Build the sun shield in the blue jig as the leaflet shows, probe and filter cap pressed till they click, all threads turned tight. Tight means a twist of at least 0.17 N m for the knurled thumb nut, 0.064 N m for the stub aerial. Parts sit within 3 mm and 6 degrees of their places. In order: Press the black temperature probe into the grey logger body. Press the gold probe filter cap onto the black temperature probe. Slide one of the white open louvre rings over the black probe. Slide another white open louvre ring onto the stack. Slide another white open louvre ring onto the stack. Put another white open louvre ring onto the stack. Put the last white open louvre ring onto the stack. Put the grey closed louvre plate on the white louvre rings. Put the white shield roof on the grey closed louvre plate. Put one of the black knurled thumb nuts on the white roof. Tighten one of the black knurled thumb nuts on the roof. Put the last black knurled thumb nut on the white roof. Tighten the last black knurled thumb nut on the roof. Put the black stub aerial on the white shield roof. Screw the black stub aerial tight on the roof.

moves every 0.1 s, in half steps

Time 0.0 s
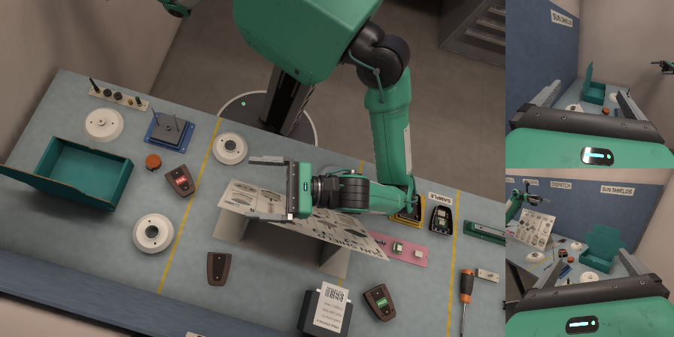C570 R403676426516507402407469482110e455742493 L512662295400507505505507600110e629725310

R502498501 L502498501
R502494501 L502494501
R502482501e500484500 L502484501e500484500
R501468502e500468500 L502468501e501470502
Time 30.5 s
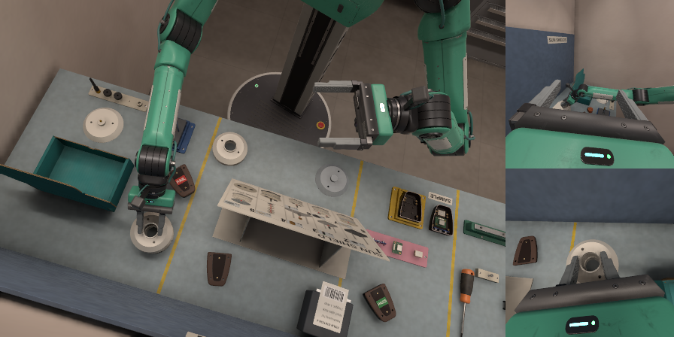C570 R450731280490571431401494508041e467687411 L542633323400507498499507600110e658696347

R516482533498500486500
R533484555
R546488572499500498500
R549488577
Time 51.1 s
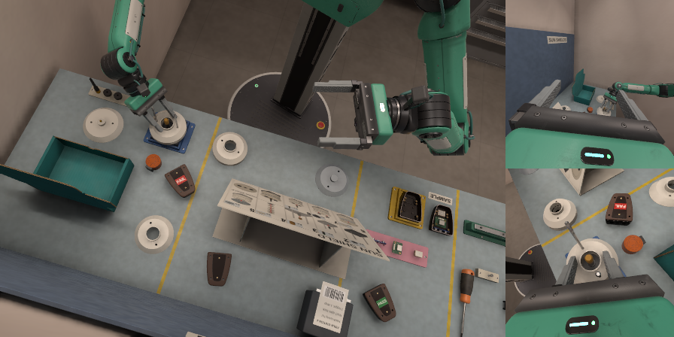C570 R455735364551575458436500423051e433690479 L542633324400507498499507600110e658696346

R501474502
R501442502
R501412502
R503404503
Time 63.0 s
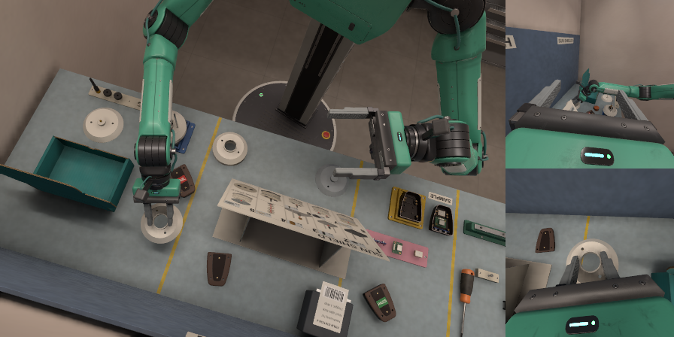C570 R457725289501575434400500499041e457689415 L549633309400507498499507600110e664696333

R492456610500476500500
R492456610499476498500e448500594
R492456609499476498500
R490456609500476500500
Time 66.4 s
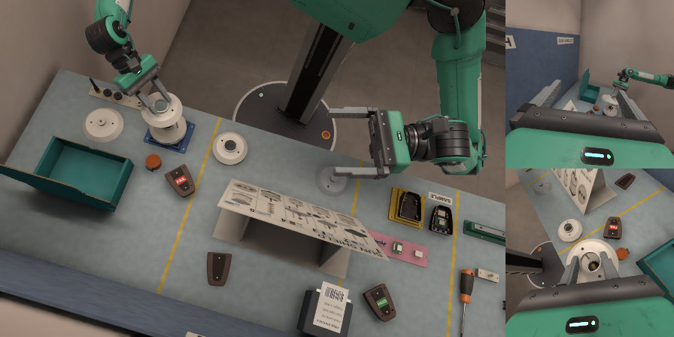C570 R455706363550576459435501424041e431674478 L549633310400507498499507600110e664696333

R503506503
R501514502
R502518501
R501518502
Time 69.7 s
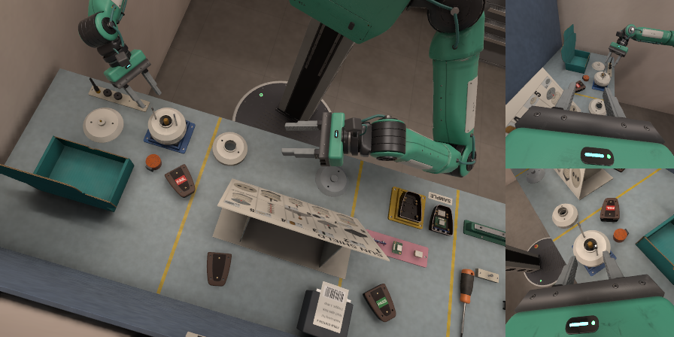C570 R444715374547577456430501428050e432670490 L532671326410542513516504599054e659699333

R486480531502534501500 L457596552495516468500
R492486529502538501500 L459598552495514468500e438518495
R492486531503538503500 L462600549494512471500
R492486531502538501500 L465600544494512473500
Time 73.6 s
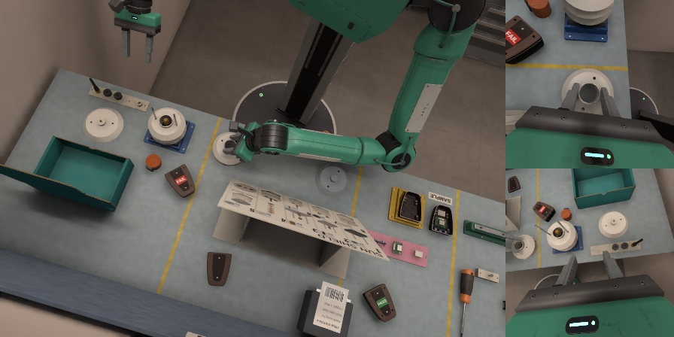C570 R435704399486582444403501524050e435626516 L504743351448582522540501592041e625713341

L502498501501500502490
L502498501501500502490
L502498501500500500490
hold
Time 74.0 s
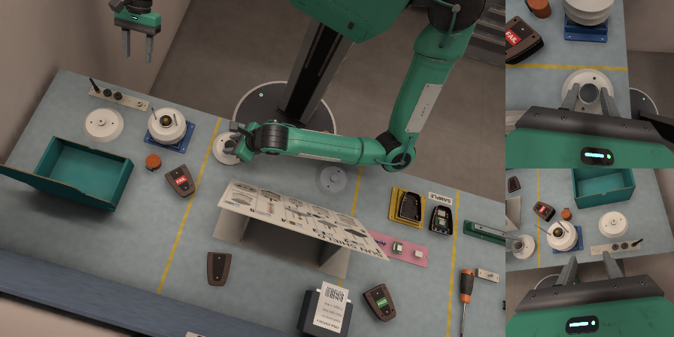C570 R435704399486582444403501524050e435626516 L503743351447582523540501592041e625713341

hold
hold
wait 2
L502496499510500497500
L501496498517500493500
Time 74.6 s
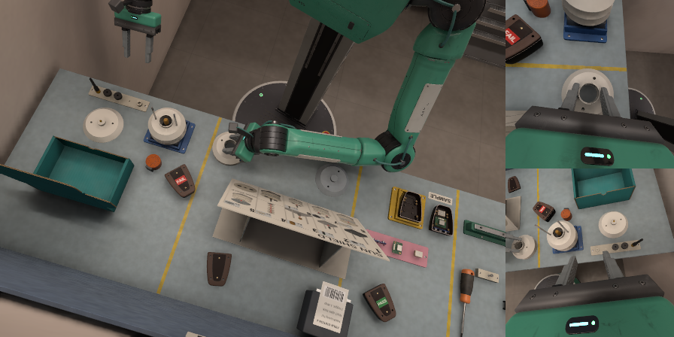C570 R435704399486582444403501524050e435626516 L503743351448582526540496592041e624713341

L501494498520500490500
L501494498522500489500
L501486498519500493500
L502480499513500494500
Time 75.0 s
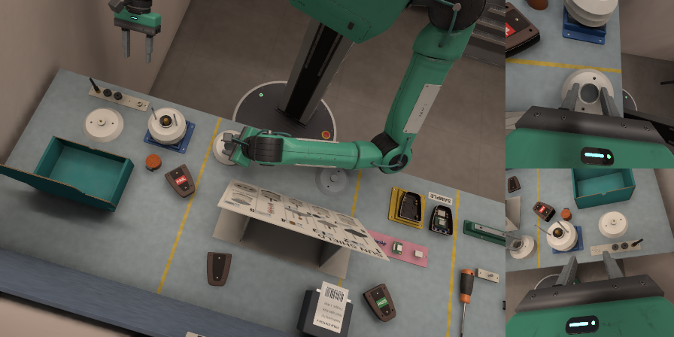C570 R435704399486582444403501524050e435626516 L503741351454580537539481590041e621711339

L502474501500500500500
L502474501491500505500
L505480503484500509500
L506484505482500509500
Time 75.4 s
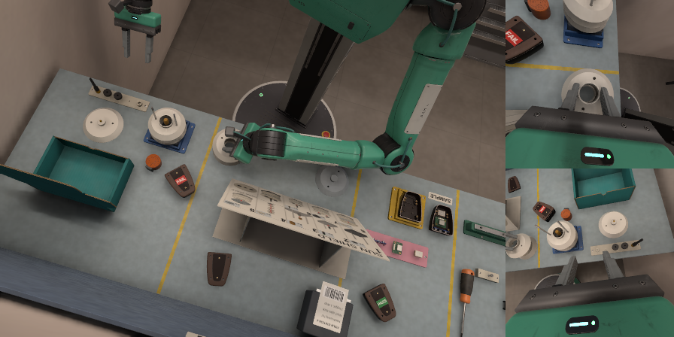C570 R435704399486582444403501524050e435626516 L503737351451581531540489591041e621710338

L505486509481500507500
L506486515481500507500
L511488536487500506500
L517490558
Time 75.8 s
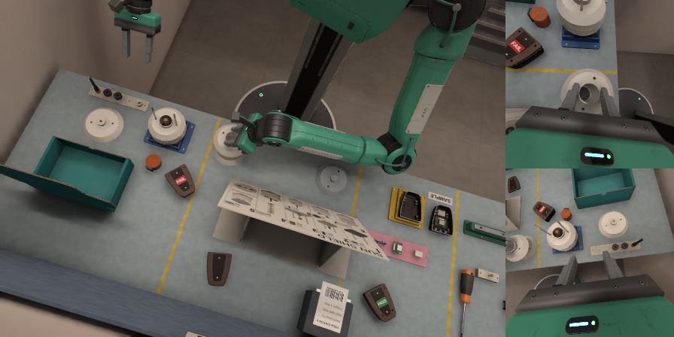C570 R435704399486582444403501524050e435626516 L505735356447582522540500592041e624711339

L518490561
L514492550
L510496528
L505498511
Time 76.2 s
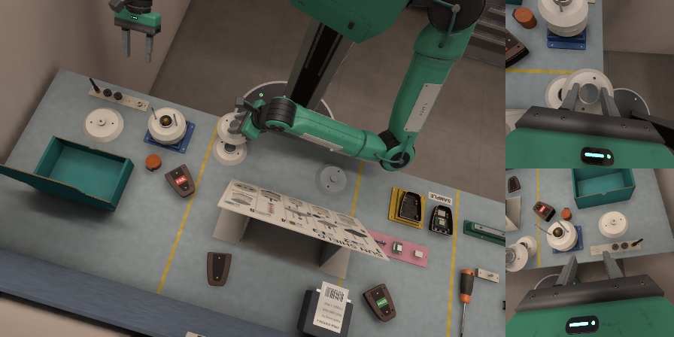C570 R435704400486582444403501524050e435626516 L507734365447582522540500592041e625713342

hold
hold
L490476480500498500500e484494494
L476452459500496500500
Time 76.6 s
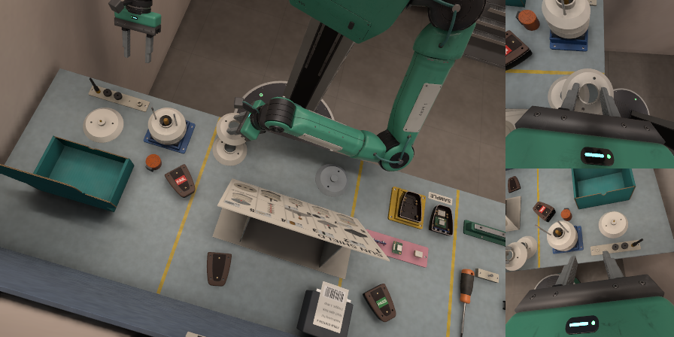C570 R435704399486582444403501524050e435626516 L506732363447582522539500592041e624713342

L462432442501494502500
L452426437498492501500
L442420444498490501500
L431418462498486501500
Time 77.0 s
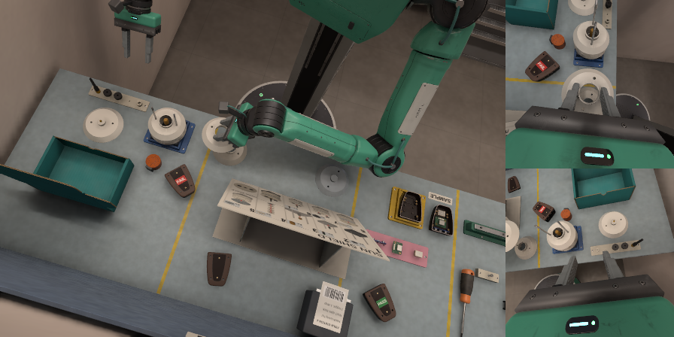C570 R435704399486582444403501524050e435626516 L496717351446582519534500594041e612706335

L421428494501480502500
L415442525499474502500e400484521
L419462551499474502500e403494539
L428476567498476501500
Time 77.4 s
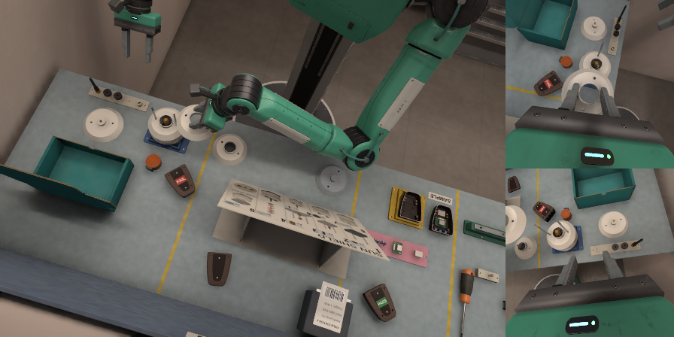C570 R435704399486582444403501524050e435626516 L476705356443582509517501599041e592702337

L447488561501480502500
L465494545501486502500
L486498523
L498498509500498500500
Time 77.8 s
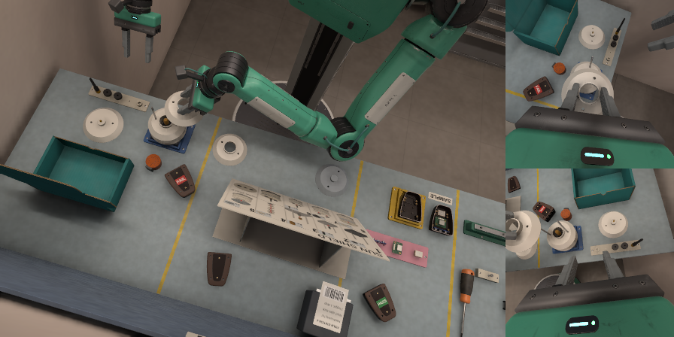C570 R435704399486582444403501524050e435626516 L469704364442582504508501600041e583702344

hold
hold
L481500499
L460502497501500502500
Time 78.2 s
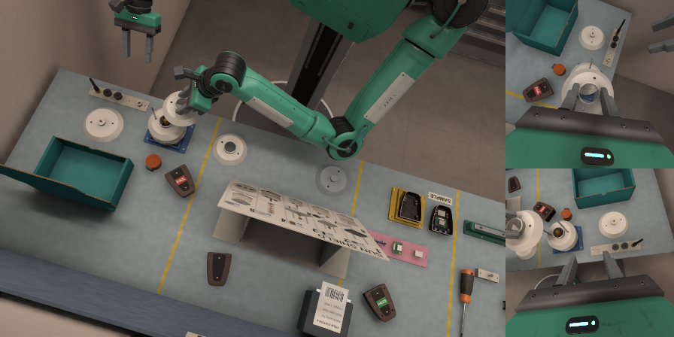C570 R435704399486582444403501524050e435626516 L467705364442582504508500600041e581702344

L443502498
L441502498e457472504
L451502497e464464490
L468500497e476472490
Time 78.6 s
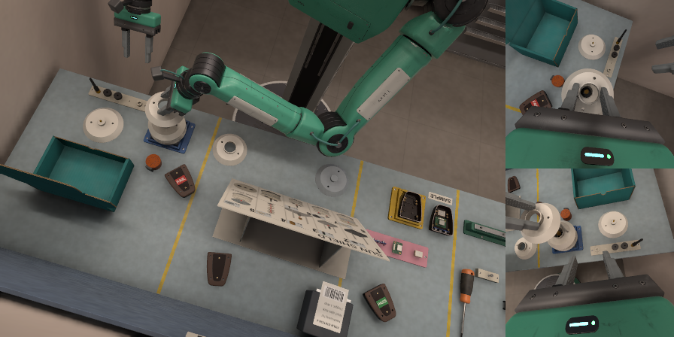C570 R434704399486582444403501524050e435626516 L455706363442581504508500600041e573696344

L485498498e487486498
L496498501501500502500
L502506501
L504514501
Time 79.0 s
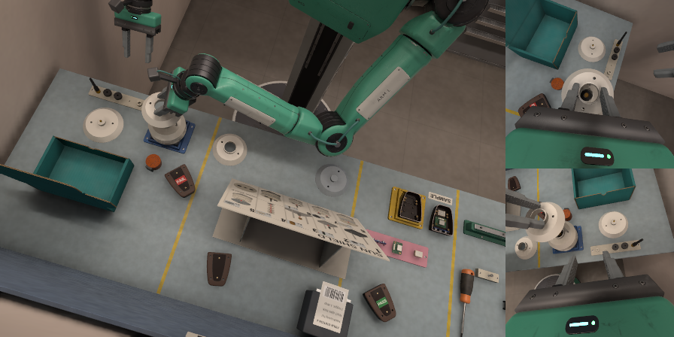C570 R435704399486582444403501524050e435626516 L454707363441581505508500600041e572695344

L504518499
L502516501
L504512501
hold
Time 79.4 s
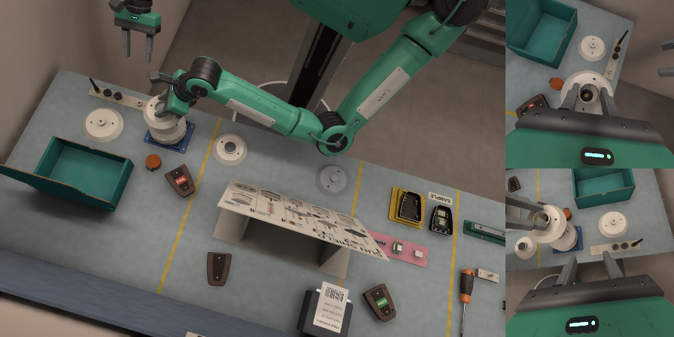C570 R435704400486582444403501524050e435626516 L453709363441581504508500600041e573696344

hold
L504488501
L506474500
L519468507501500504500
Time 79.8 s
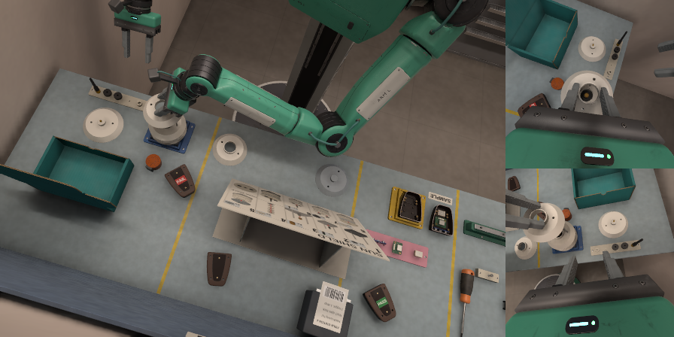C570 R434704399486582444403501524050e435626516 L454706363441581505508500600041e572695344

L539476514502500506500
L562486520503500510500
L573492523506500513500
L566496520505500511500
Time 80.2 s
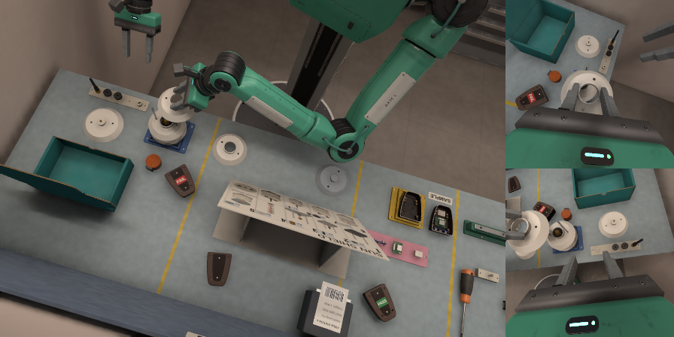C570 R435704399486582444403501524050e435626516 L466704367435576506508498600041e582700342

L549498517502502508500
L526500509501502504500
hold
L504498501
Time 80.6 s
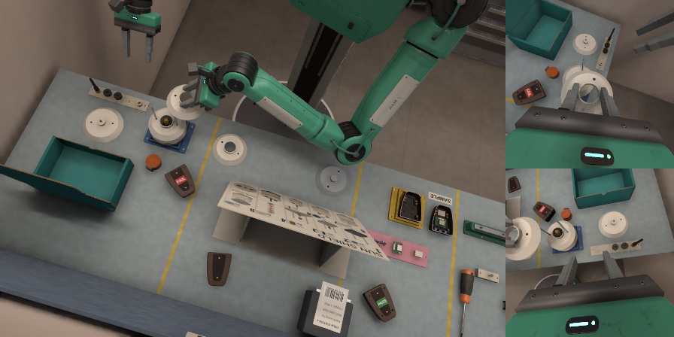C570 R435704399486582444403501524050e435626516 L470704369433574508509497600041e588704342

hold
L500498500
L481500491
L458502485501498502500
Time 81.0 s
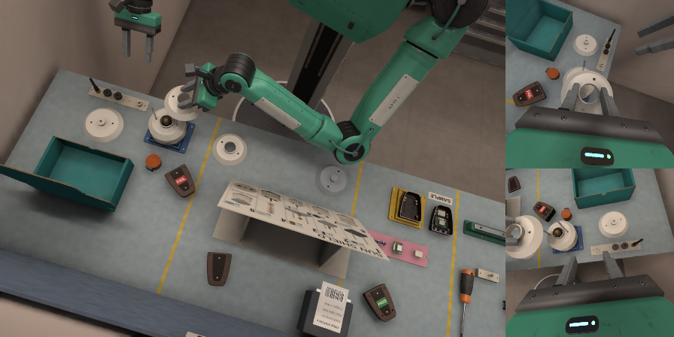C570 R435704399486582444403501524050e435626516 L468704367433574508509497600040e587703342

L442504479e458486514
L438504479499498502500
L448502480
L465500485
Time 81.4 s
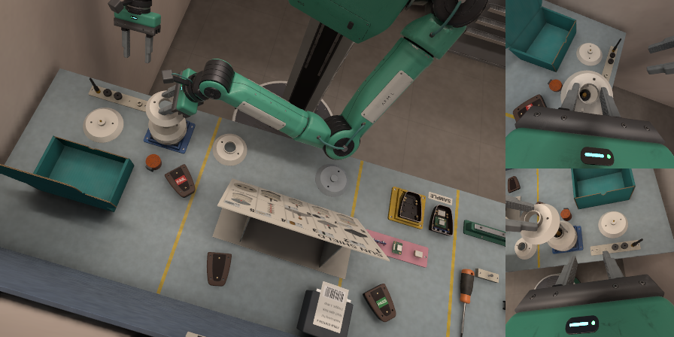C570 R434704399486582444403501524050e435626516 L456705363433574507508498600040e579700344

L483498492
L498500499
L504506501
L504514501
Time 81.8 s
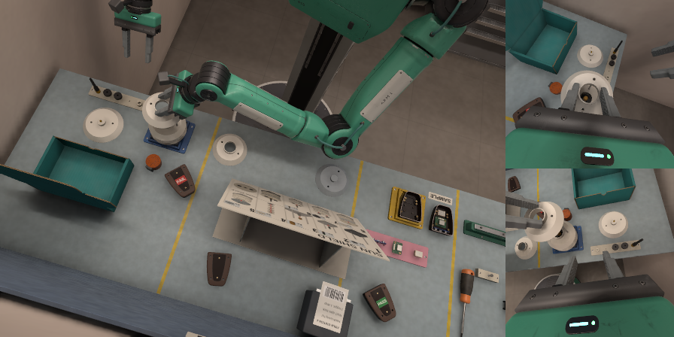C570 R435704399486582444403501524050e435626516 L454706363433573507507498600041e577699344

L502518501
L502516501
L504510501
hold
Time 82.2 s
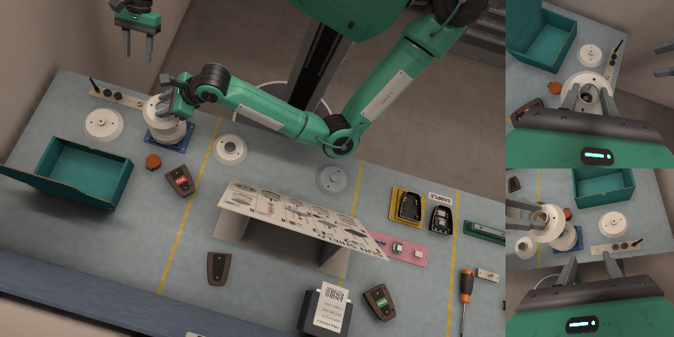C570 R435704400486582444403501524050e435626516 L454708363432573507508498600040e578700345

hold
L504494499
L506480498
L512472490
L522474481
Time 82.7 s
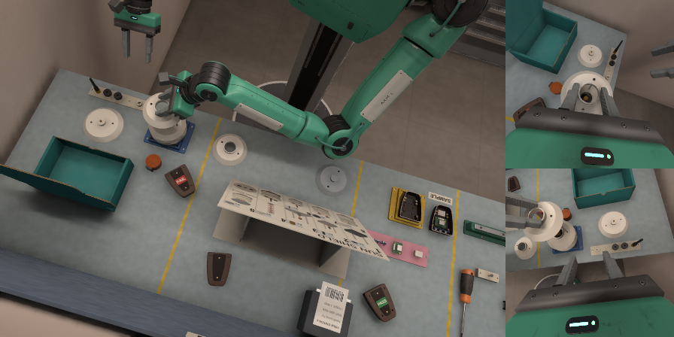C570 R434704399486582444403501524050e435626516 L455705362433574507507498600040e578699343

L539486464501500502500
L551494448
L557498440501500502500
L556496440501500502500e553508474
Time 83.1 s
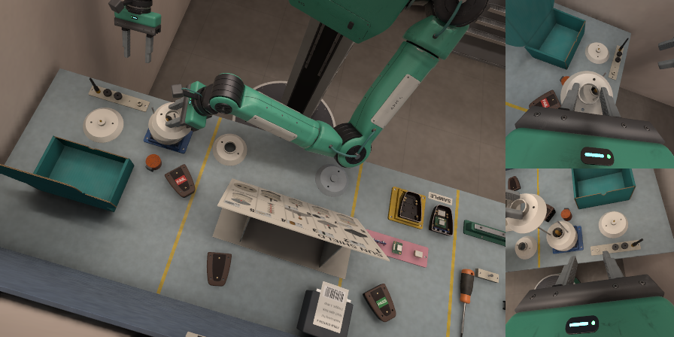C570 R435704399486582444403501524050e435626516 L464704352432573507507498600040e587699337

L547498453
L532498468502500501500
L518498482
hold
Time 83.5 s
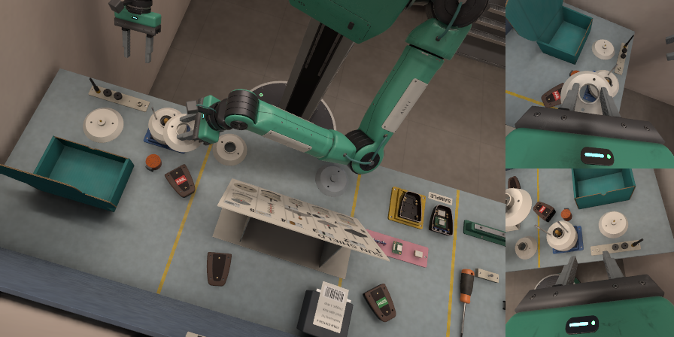C570 R435704399486582444403501524050e435626516 L471704345431572508507496600040e594701334

hold
hold
L482500524
L458504550498498501500
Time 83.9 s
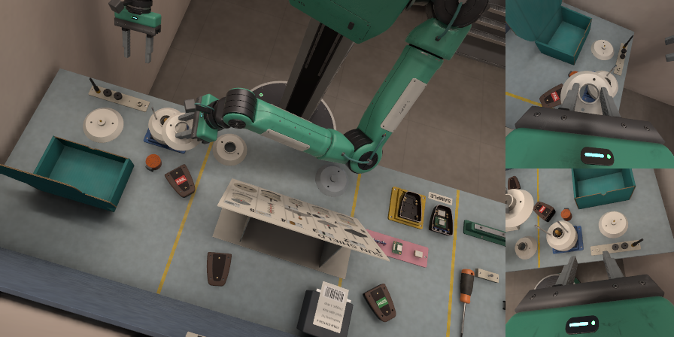C570 R435704399486582444403501524050e435626516 L468704347431572508507496600040e593701335

L439506570
L436506573
L447502561
L465500544
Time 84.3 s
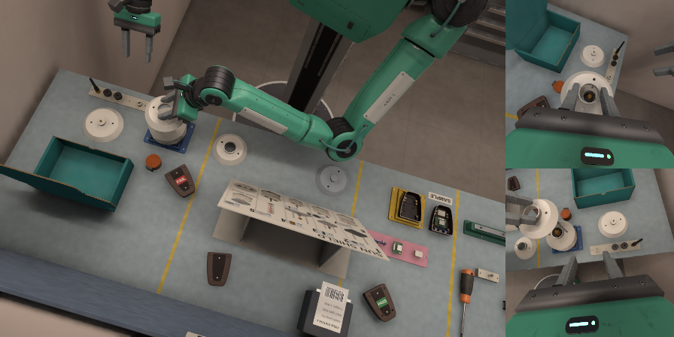C570 R434704400486582444403501524050e435626516 L455706361431572506507497600040e580700342

L483498521
L496500509
L502508501
L504516501
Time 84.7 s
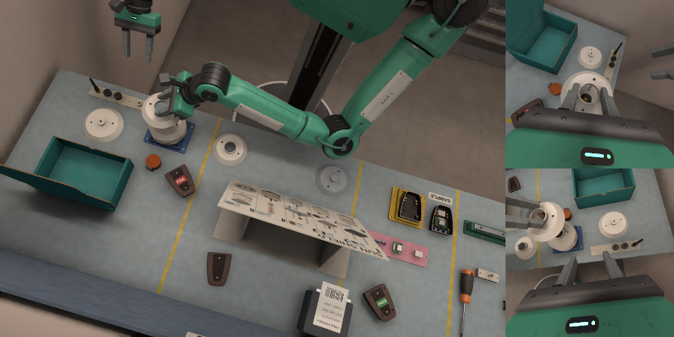C570 R435704399486582444403501524050e435626516 L454707363431572506507497600040e578700344

L504518501500498500500
L502516501
hold
hold
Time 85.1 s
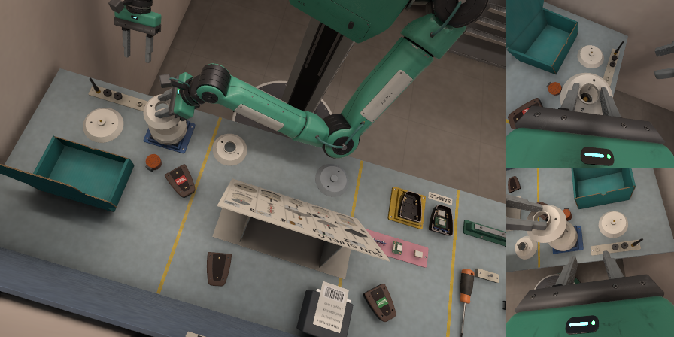C570 R435704400486582444403501524050e435626516 L453709363431572506506498600041e578700345

hold
hold
L506490498
L508474500
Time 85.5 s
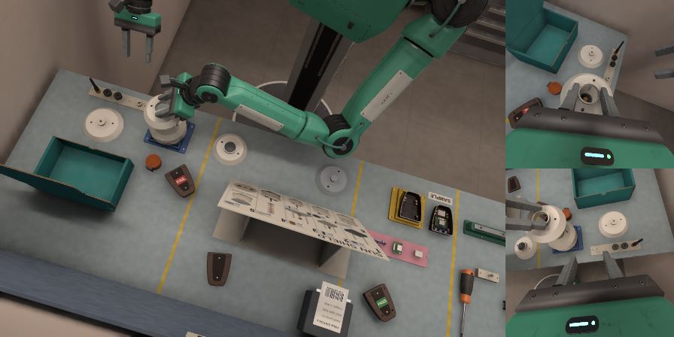C570 R435704399486582444403501524050e435626516 L454708363431572506506497600040e578700345

L518468511501500504500e503504503
L533478526500500508500
L550490542501500512500
L558492550502500514500
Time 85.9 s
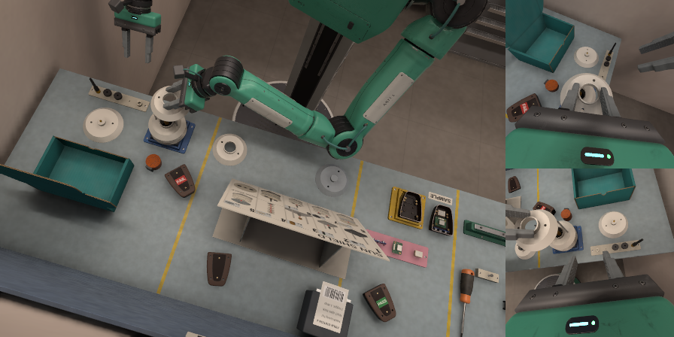C570 R435704399486582444403501524050e435626516 L461704369427568506506497600040e583704346

L553494545501500512500
L537496533502500508500
L520498517501500504500
hold
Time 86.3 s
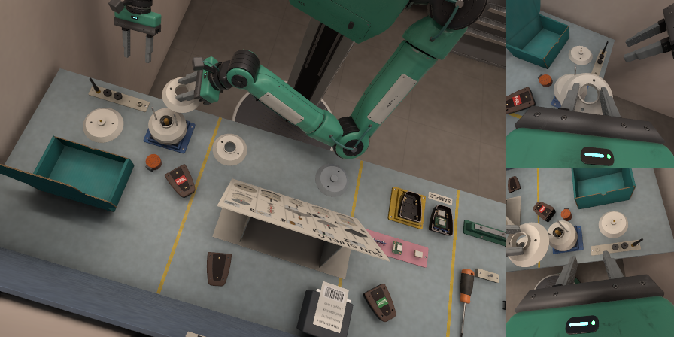C570 R435704399486582444403501524050e435626516 L467704374423564507506497600040e590709348

L502498501
hold
L502498499
L485500485
L468502470
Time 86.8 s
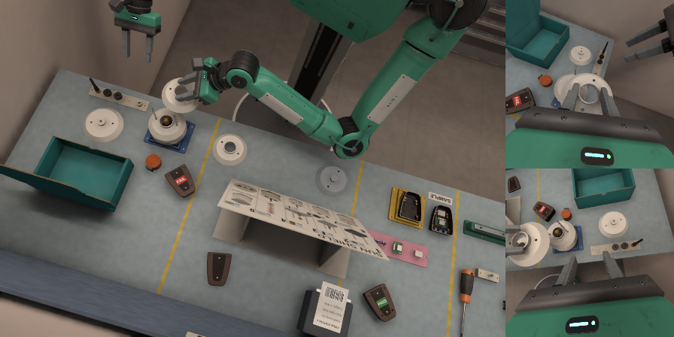C570 R435704399486582444403501524050e435626516 L466704373423564507506497600040e589709348

L454504457
L451504454
L461504459
L473500472
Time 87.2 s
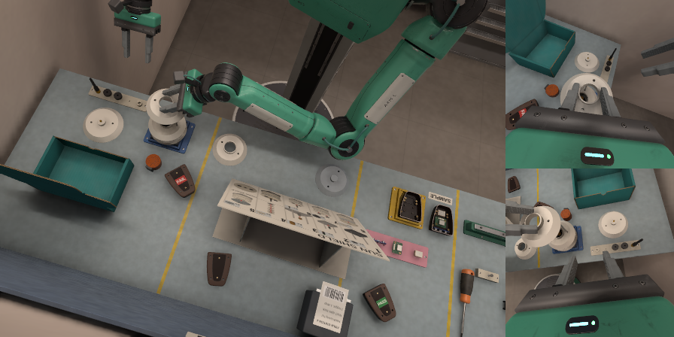C570 R434704399486582444403501524050e435626516 L456705364424564507506496600040e584704346

L488498487
L499498496
L504508501
L504516501
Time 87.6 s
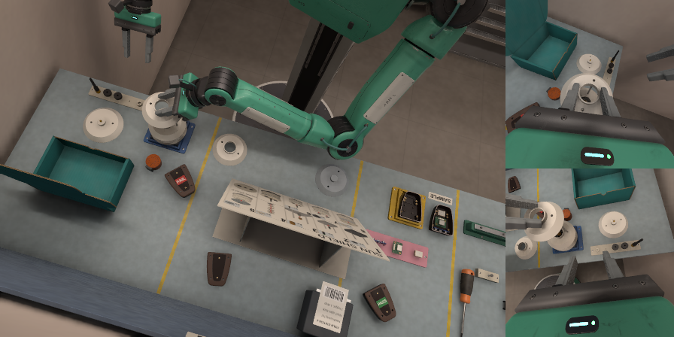C570 R435704399486582444403501524050e435626516 L454706363423564507506496600040e583703345

L502520501
L502516501
hold
hold
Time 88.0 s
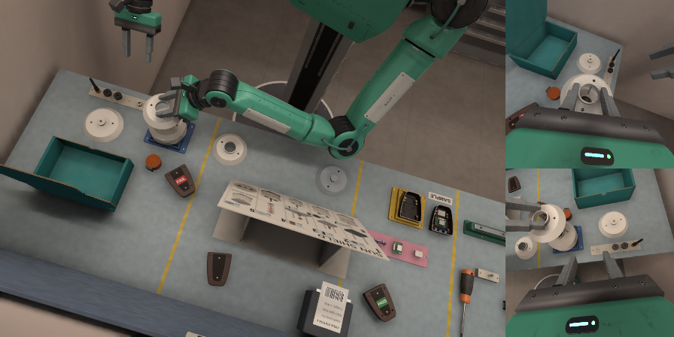C570 R435704400486582444403501524050e435626516 L454708363423563506506497600040e584704346

hold
L504494499
L508476498
L518468484501500502500
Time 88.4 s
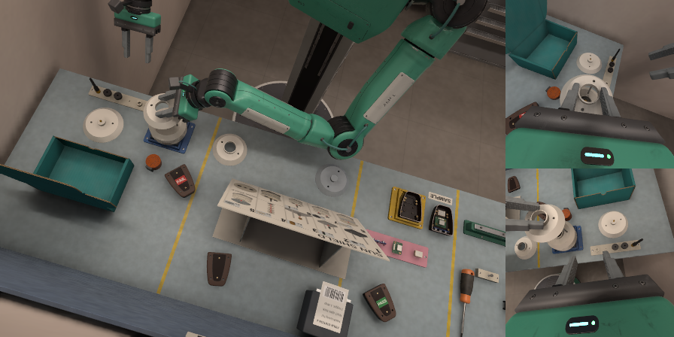C570 R434704399486582444403501524050e435626516 L454708363423564507506497600040e583704345

L535476469
L554490449501500504500
L563496438501500504500
L555498445
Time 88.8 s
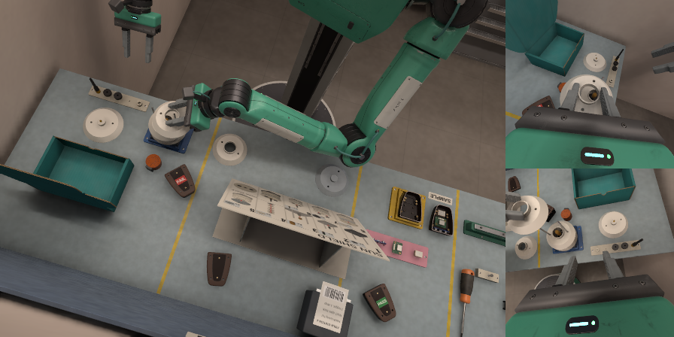C570 R435704399486582444403501524050e435626516 L463704353422562507506496600040e593704339

L540496459499500502500
L521496479
L509498495
hold
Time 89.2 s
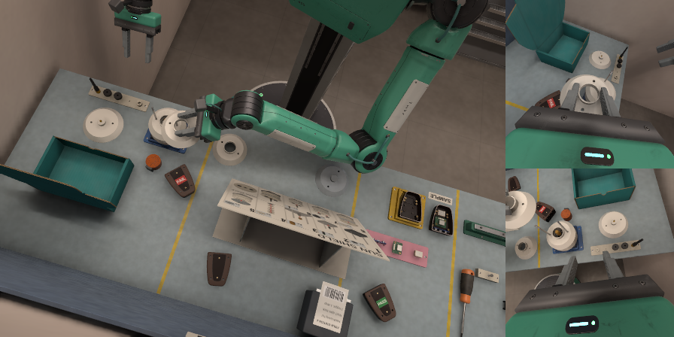C570 R435704399486582444403501524050e435625516 L469704347421561506506497600040e598704336

hold
L483500521
L463502544e455506532
L445502562498498501500
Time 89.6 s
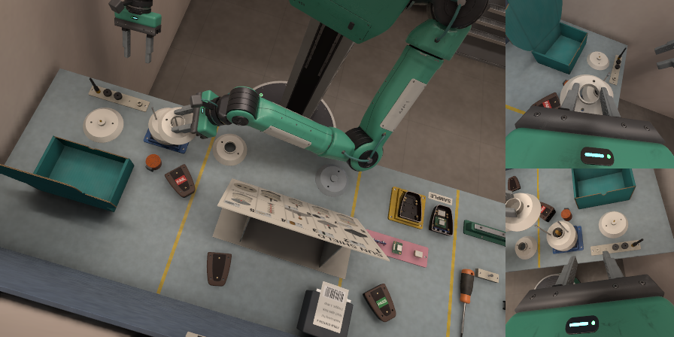C570 R435704399486582444403500524050e435626516 L465704351421561507506497600040e594705339

L442504565498496501500
L454506555
L473510535498498501500
L490508515
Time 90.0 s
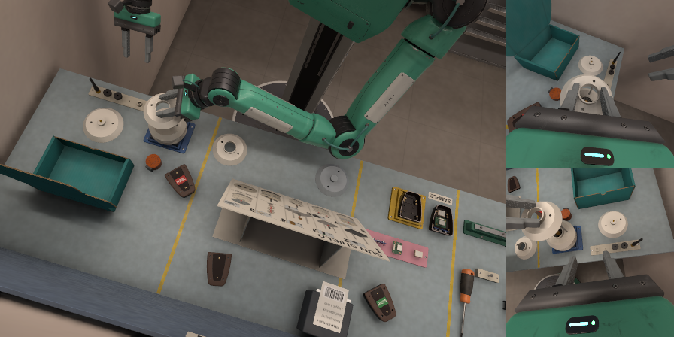C570 R434704400486582444403501524050e435626516 L454706362421562504504498600040e584705347

hold
hold
hold
L502498501499500504500
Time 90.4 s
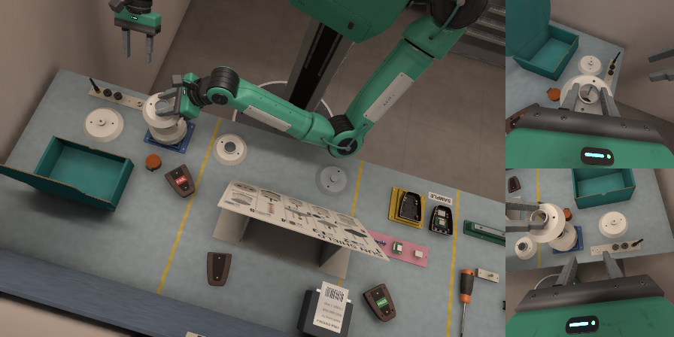C570 R435704399486582444403501524050e435626516 L454707363421561504504498600040e584705347

L504498501499498511500
L504504501
L504510501
L502512501
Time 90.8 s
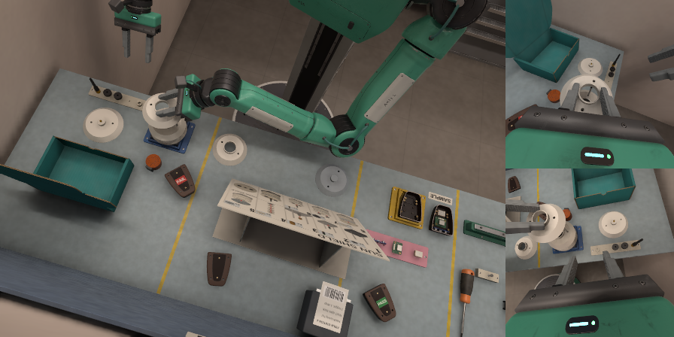C570 R435704399486582444403501524050e435626516 L454708363418558503503499600040e586707349

L502512501
hold
hold
hold
hold
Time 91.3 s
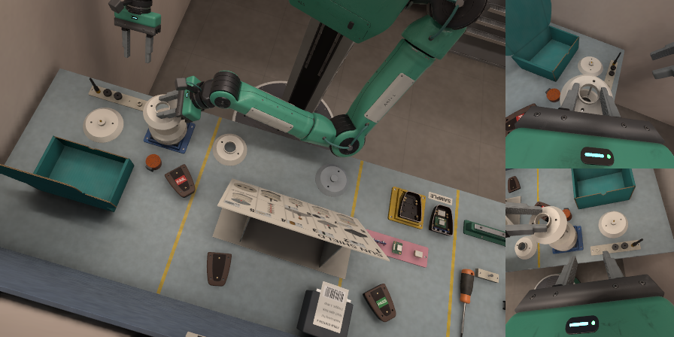C570 R435704399486582444403501524050e435626516 L454710363418558503503499600040e586708349

hold
hold
L504496499
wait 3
L502528501
